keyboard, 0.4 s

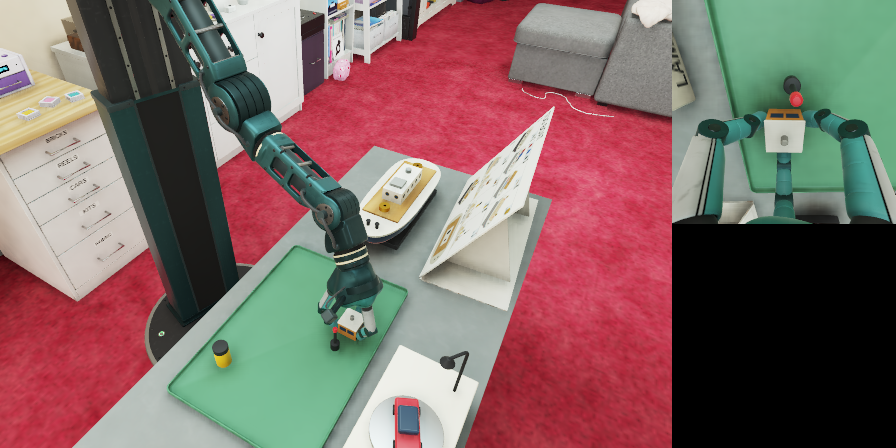R 38 710 525, 0 100 0, -50 0 87, 41, tips 0 -29 152, 27 15 152, -22 13 151. Base. Camera 1516, 1 66 75, 100 -1 0

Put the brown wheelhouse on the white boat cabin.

> d1 r13 w3 k1 l2 x16 thumb 0 2 -1 index -2 -1 -1 middle 2 -1 -1
